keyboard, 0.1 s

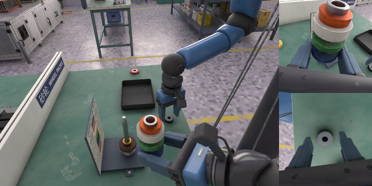R 96 499 489, 0 100 -1, -91 0 -41, 56. L 15 321 220, -77 34 54, 57 0 82, 55. Camera 531, -3 62 79, 100 4 0

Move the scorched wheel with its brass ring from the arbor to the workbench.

R> a6 r8 s5 k2 e2 l1 z4 L> x10
